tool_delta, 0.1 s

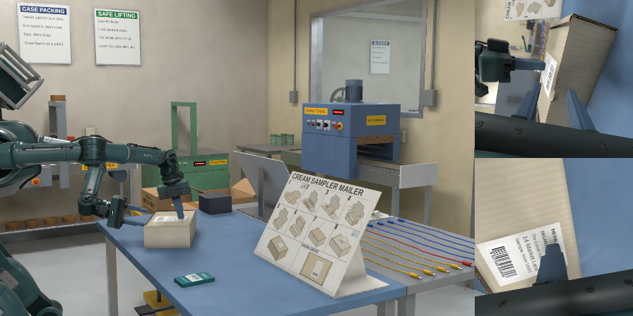R -206 436 1817, 23 97 -1, 97 -23 -1, 0. L -341 445 1822, 98 21 -2, -21 98 1, 40. Base. Camera 1327, 0 13 99, 100 1 0

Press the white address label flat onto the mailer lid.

R500498504501500500500 L500499509500500500500 B500500500
